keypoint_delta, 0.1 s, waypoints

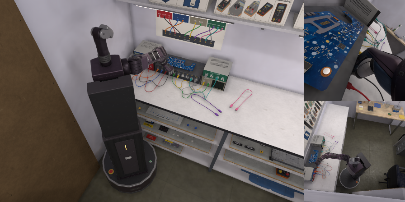R 124 1275 1430, 3 99 13, 88 4 -46, 6, tips 10 30 105, 17 48 106, 4 49 105, -10 43 103, -23 42 92. Base. Camera 2125, -2 76 65, 100 3 0

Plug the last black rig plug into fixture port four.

R501500506506500495495499501t508535480i499479491m500489495r500495498l500500500 B500500500
